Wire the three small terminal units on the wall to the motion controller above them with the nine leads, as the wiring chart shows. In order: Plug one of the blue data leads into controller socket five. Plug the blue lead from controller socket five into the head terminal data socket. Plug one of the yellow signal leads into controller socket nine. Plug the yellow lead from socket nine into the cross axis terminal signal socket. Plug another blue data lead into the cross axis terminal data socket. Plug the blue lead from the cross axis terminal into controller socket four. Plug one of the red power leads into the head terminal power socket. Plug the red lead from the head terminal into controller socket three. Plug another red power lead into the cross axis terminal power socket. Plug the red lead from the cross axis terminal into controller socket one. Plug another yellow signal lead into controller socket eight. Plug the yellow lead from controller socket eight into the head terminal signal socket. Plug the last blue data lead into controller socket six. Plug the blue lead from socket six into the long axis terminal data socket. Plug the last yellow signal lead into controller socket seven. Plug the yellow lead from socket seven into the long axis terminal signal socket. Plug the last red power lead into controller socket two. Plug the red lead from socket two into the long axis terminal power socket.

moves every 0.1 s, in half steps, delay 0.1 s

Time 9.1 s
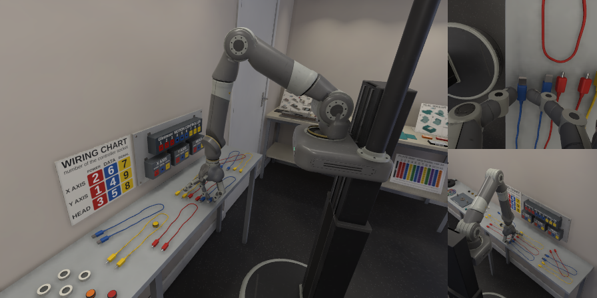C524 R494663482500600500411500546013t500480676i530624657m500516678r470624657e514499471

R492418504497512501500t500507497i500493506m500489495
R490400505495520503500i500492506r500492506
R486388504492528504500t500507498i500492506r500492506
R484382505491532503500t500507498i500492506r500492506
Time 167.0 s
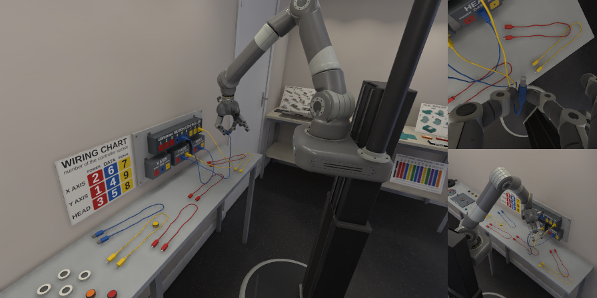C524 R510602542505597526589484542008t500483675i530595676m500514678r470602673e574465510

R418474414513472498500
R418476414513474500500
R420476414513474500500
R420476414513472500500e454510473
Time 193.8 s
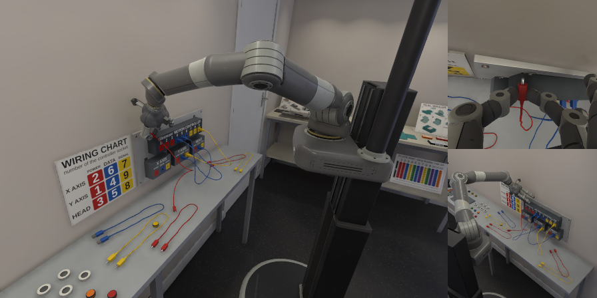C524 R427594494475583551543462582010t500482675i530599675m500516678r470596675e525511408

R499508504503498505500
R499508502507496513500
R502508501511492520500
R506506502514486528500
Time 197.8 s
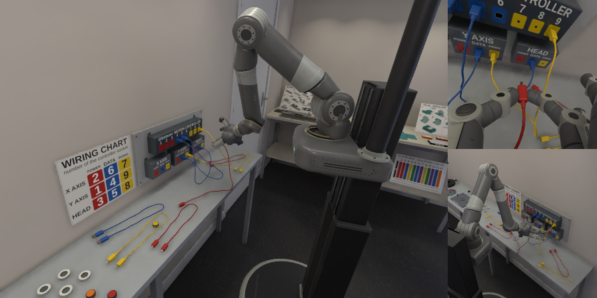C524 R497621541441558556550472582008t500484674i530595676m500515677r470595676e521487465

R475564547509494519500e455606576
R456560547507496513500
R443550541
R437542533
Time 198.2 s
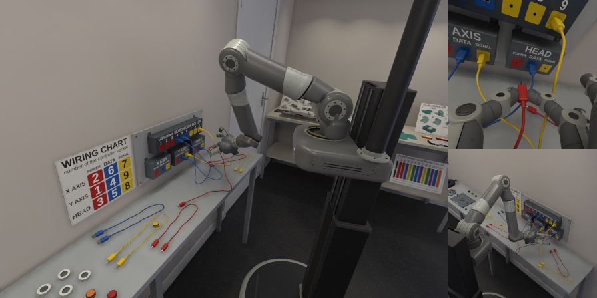C524 R490635551433548557551474582008t500484674i530595676m500515677r470595676e511510480

R439530527
R449520524e492522493
R463510518e494514492
R478504510e497506497
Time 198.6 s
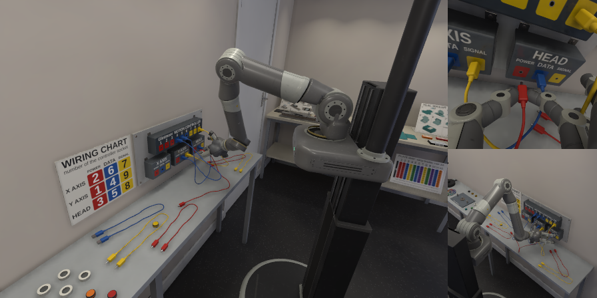C524 R478641557432547557551474582008t500484674i530595676m500515677r470595676e508518482

R490500505e499500497
hold
hold
hold
hold
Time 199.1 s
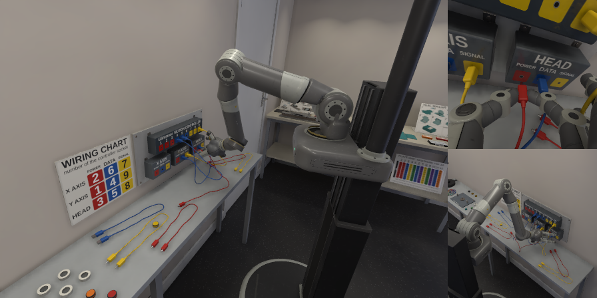C524 R476641558433547557551474582008t500484674i530595676m500515677r470595676e508519481

R498500499
R495502503500502500500
R491502503
R491502503500502500500
R490502505
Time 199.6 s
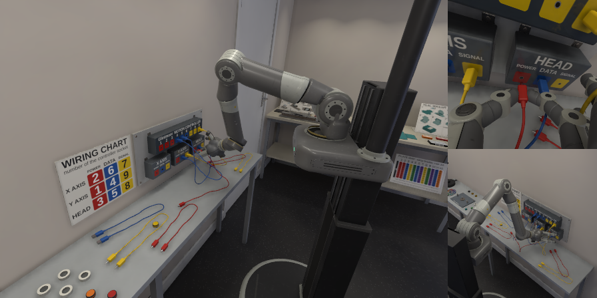C524 R475642559433547557551474582008t500484674i530595676m500515677r470595676e508519481

R490500505500502500500
R490500505
R490500505
R488500505
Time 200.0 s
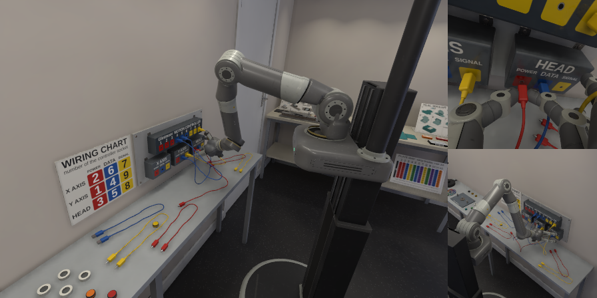C524 R473642560434547558553474581008t500484674i530595676m500515677r470595676e508519481

R486500506
R483500507
R481500509
R478500510
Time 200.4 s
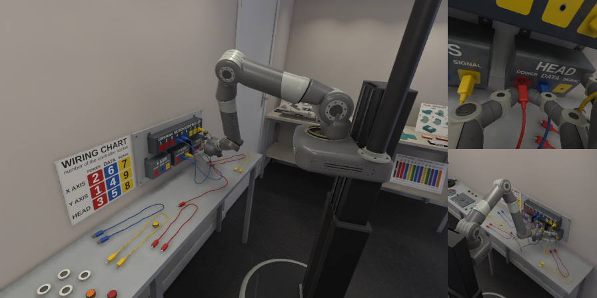C524 R472642560434547558553474581008t500484674i530595676m500515677r470595676e508519481

R475500513
R475500513
R497502501500500500500
hold
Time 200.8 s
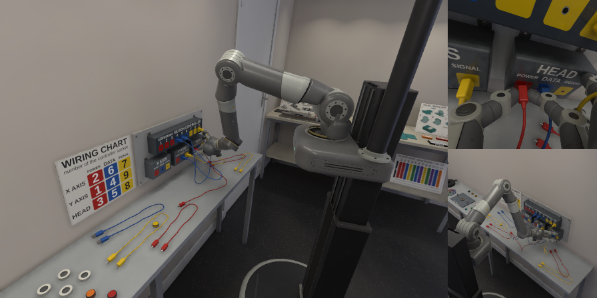C524 R471642561434548559553474581007t500484674i530595676m500515677r470595676e508519481

hold
hold
hold
hold
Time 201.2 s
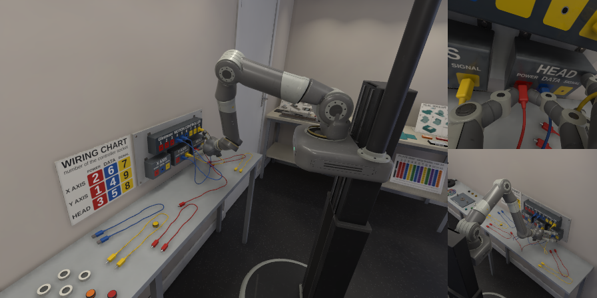C524 R471642561434547559553474580008t500484674i530595676m500515677r470595676e508519481

hold
R496500501499498502500
hold
hold
R497500501t500527486
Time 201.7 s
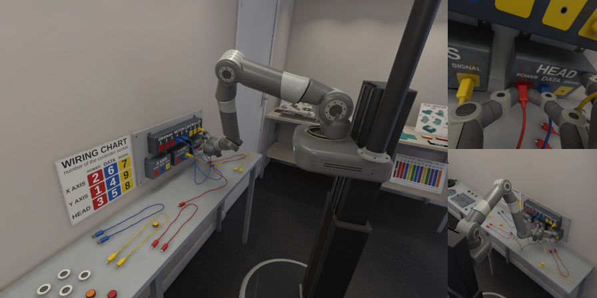C524 R471642561434547559553474581008t500484674i530595676m500515677r470595676e508519481

Rt500520491i500507496m500466481r500508497
Rt500506498i500520489m500486494r500516491
Rt500496501i500522487m500502500r500522487
Rt500495502i500518488m500504501r500520487
Rt500495502i500518485r500514490
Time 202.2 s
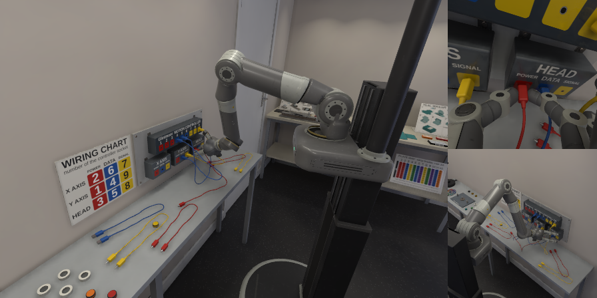C524 R471642561434547558553474581011t500482675i530614666m500517678r470612666e508519481

R498500499t500495502i500512490m500503501r500509493
R506490494t500495502i500506495m500503500
R520480483t500494502i500499501m500503500r500505496
R542476471497502495500t500498500r500503497
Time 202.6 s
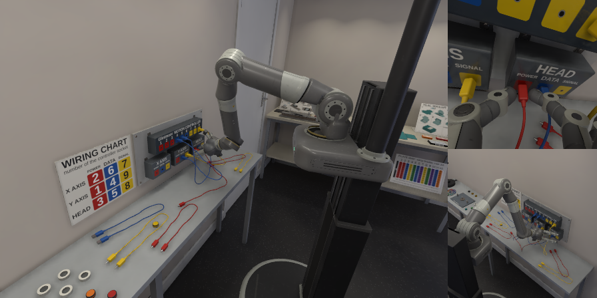C524 R472640560434547558553474581018t500478676i530627655m500520678r470623659e508518481

R564478461496502492500r500501499e510458482
R581482456495502490500e512458483
R588484452492504487500e517452484
R587472443487500481500e530426478
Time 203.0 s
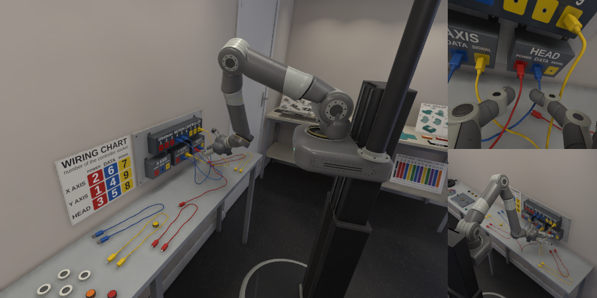C524 R487636550438553558553474581021t500477676i530625657m500521678r470625657e510509478

R577456440483496474500e548400467
R553448445482492469500e560390454
R529444453482488469500e576386457
R516444455483488467500
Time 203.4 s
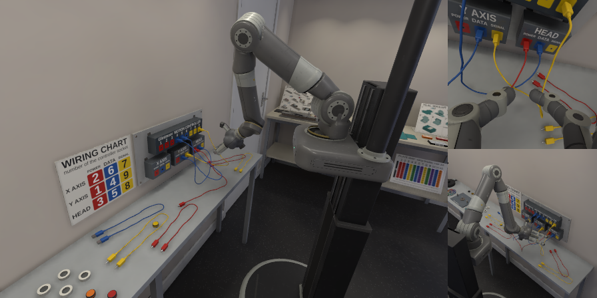C524 R501626537448571548544475586021t500477676i530625657m500521678r470625657e520490470

R510446449485484466500
R502448440485480466500
R494458439487478469500
R482472442491478474500
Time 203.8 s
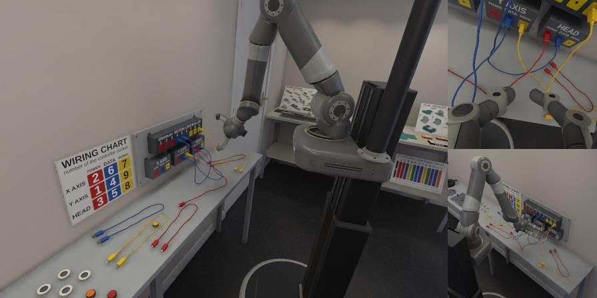C524 R503615525461586533526476593021t500477676i530625657m500521678r470625657e541467465

R475484444494478477500
R472488441494480479500
R463492432493476481500
R451498416494468479500
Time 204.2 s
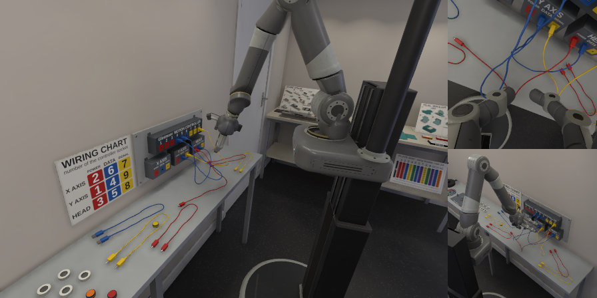C524 R498612511471593523507478597021t500477676i530625657m500521678r470625657e553460468

R439506401496462478500e487510527
R433510393496460478500e466522515
R428522394494456477500
R429542407494452477500
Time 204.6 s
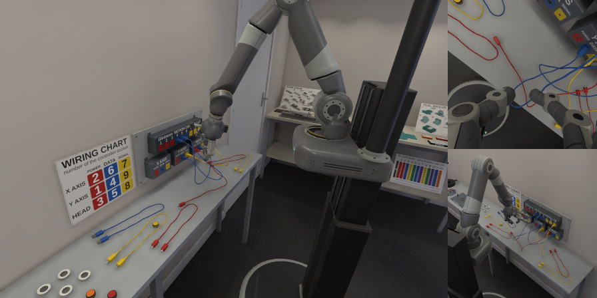C524 R484613489482597514475481595021t500477676i530625657m500521678r470625657e551462473

R430566428494450479500
R435588453491450482500e408586528
R443600474490454484500e411594523
R454604492493462487500e421598526
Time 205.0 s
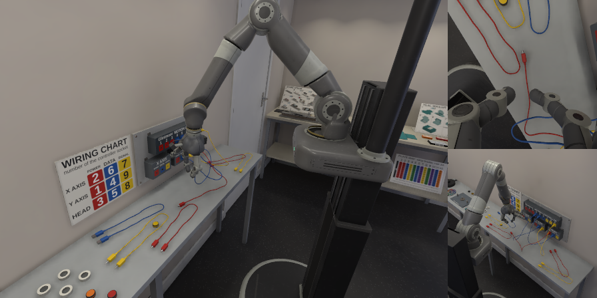C524 R469630475494600505439493579021t500477676i530625657m500521678r470625657e532477478

R464598501494472492500e437592527
R473586506495484496500e454578519
R481568507498492499500e467560511
R488546505e480538504
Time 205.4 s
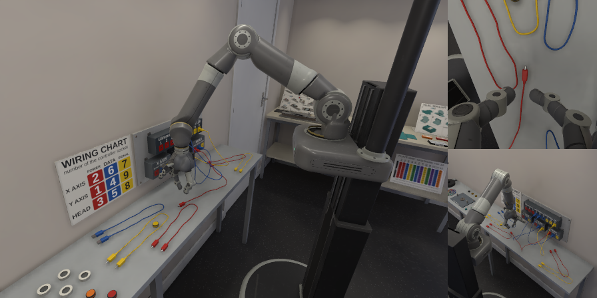C524 R462650474501600500425501566021t500477676i530625657m500521678r470625657e517498483

R494528505
R499512504
hold
hold
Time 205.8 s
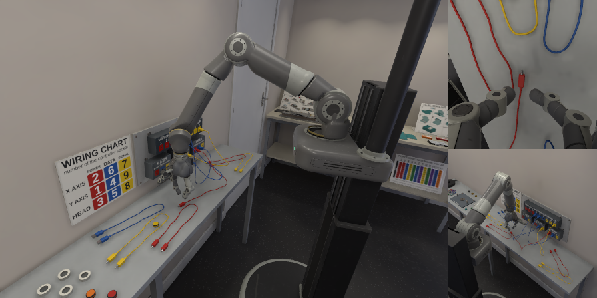C524 R461655475501600500425500566021t500477676i530625657m500521678r470625657e514504484

R502516501t500498500m500502500
R504534499499502502500
R507542498t500498500
R509542499499502502500
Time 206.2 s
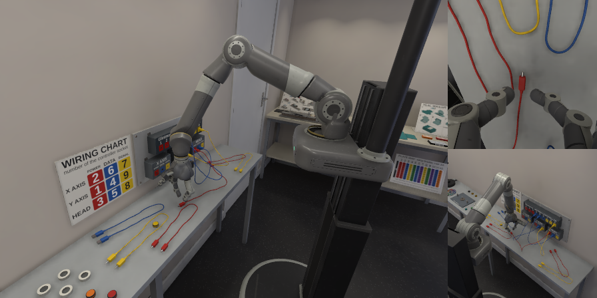C524 R461660475500600500425500566024t500476676i530625657m500523678r470625657e513506484

R506536500
R502528501
R500518500
R500514500t500505500m500495500
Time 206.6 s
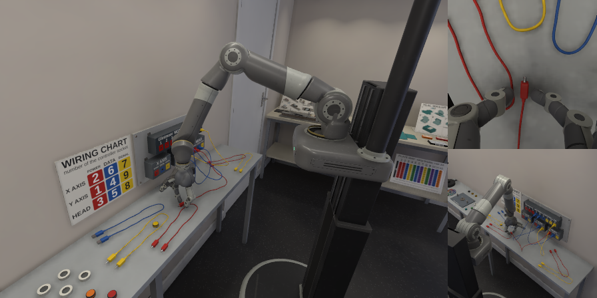C524 R462668475499600500426500567025t500475676i530625657m500523678r470625657e510512483

Rt500506500m500494500
R500506500
R497506501502500501500t500506500m500494500
R497506501t500506500m500494500
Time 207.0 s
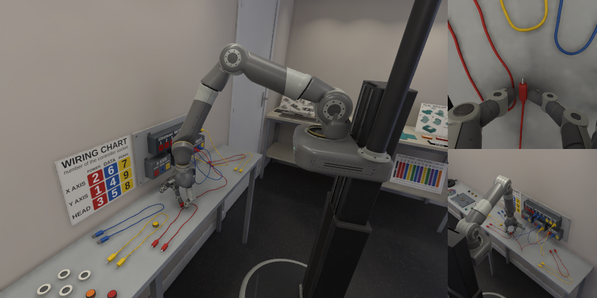C524 R463668474500600499426500567016t500478676i530625657m500518678r470625657e510513483

Rt500506500m500494500
Rt500503500m500499500
Rt500504498i500498501m500494497r500499501
Rt500508497i500495504m500489495r500496504
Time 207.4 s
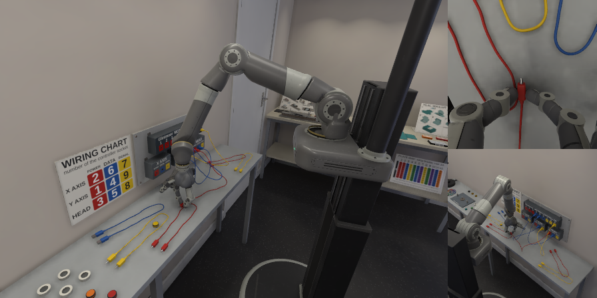C524 R462668474500600500426500567011t500481677i530625657m500515679r470625657e510513483

Rt500510496i500493506m500485494r500493506
Ri500492506r500491507
Ri500492506r500490508
R499504502i500492506r500493505
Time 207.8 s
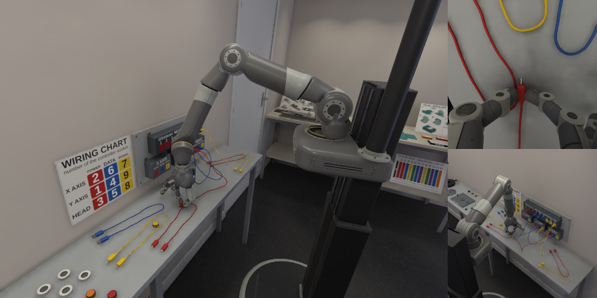C524 R462668474500600500426500567008t500482676i530617663m500513678r470614666e510513482

R499496502i500492505r500496502
R499482502i500492505r500498501
R500460500i500492505r500496502
R500444500499502502500i500492505r500493504
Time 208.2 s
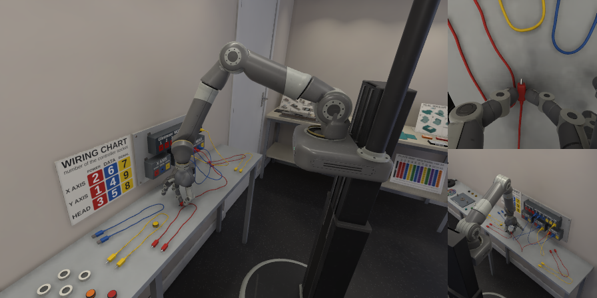C524 R462667475499600500426500567008t500482676i530608669m500513678r470608670e510511482

R499430497498508506500i500492505
R497418495496516511500i500491504r500494503
R497412491495528522500i500494503r500495502
R498414487495538528500
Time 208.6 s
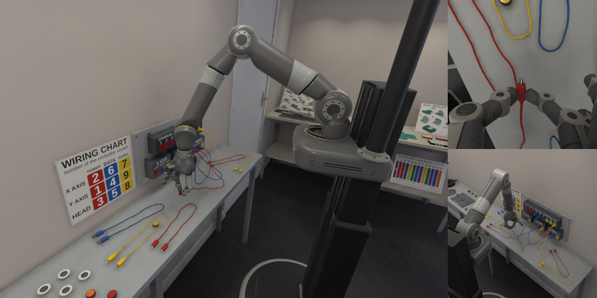C524 R461649474491600499433495574008t500482676i530598675m500513678r470601674e517498482

R497416484497540530500i500498501r500495502
R494420486499538529500
R495428490503534524500
R494438494505530518500
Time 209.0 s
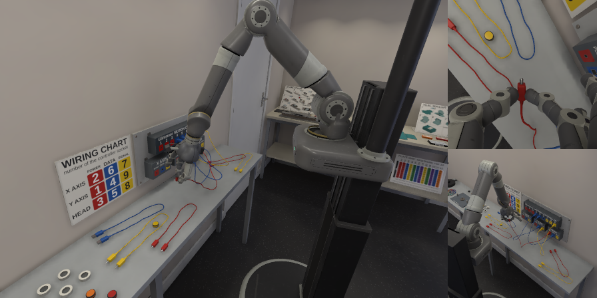C524 R460630471469595503460484590008t500482676i530595676m500513678r470596676e528479469

R492444498505526516500
R491444501508528515500
R489442503508530513500e539484409
R486438504509530511500e540488418
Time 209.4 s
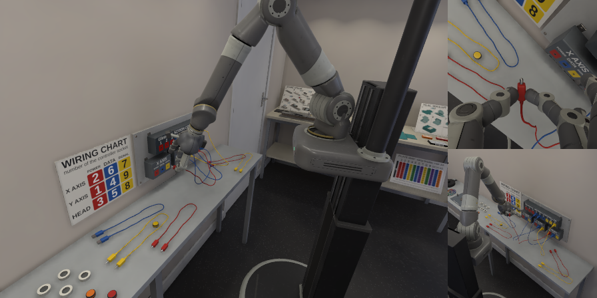C524 R459619471460591513480477595008t500482676i530595676m500513678r470595676e536472450

R483426516512540510500e543490415
R477412520514548509500e541494423
R469410526515550505500e526504437
R460416534514550502500
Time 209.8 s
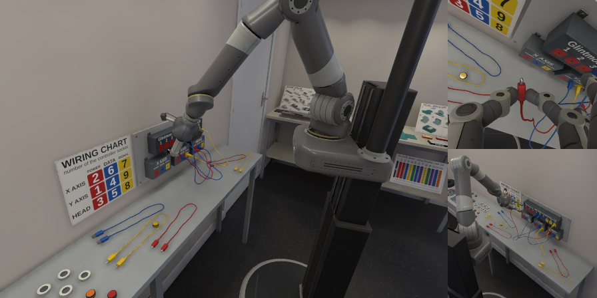C524 R455602474460586531510470595008t500482676i530595676m500513678r470595676e545469434

R448436538511542499500
R437460541509530499500
R434482542507520498500
R436500537504510499500
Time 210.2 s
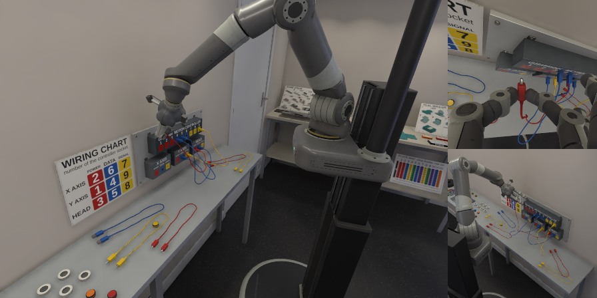C524 R443587484473583549541463584008t500482676i530595676m500513678r470595676e542473429

R442508530502504501500
R450512526
R460510521
R472508514
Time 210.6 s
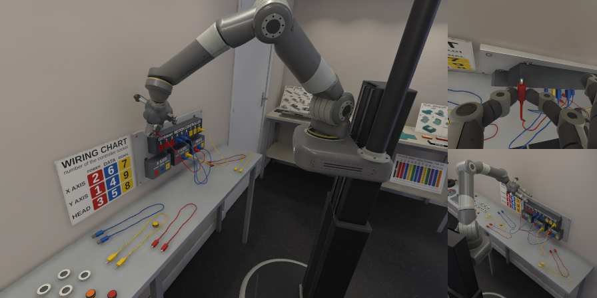C524 R430589491476582551543462582008t500482676i530595676m500513678r470595676e531482432

R485504508
hold
hold
hold
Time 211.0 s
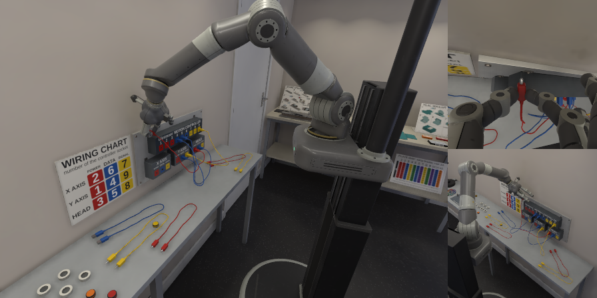C524 R428590492475582551543462582008t500482676i530595676m500513678r470595676e528485433

hold
hold
hold
hold
